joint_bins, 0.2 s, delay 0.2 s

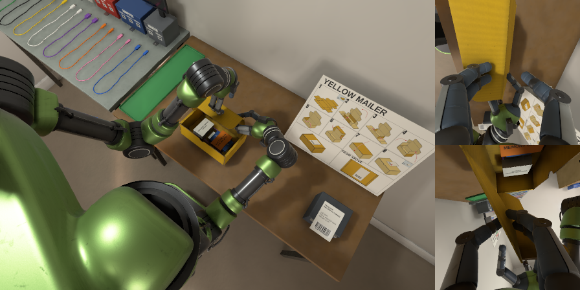R joints 11 1 110 57 -74 -155, 506 -85 966, -6 93 -37, -99 0 17, 4, tips 0 -12 142, 12 5 145, -12 14 145. L joints -37 22 119 -25 -100 -157, 505 -38 1037, 8 0 -100, 100 -2 8, 50, tips 0 32 145, 12 -35 147, -12 -35 147. Torso joints 607. Base. Camera 135 -301 1757, 29 24 -93, 61 -79 -2

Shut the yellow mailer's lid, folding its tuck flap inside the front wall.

128 128 127 128 128 128 0 128 128 128 128 128 128 128 128 128 128 128 128 128 128 128 101 128 128 128 128 129 129 128 130 129 128 128 128 128
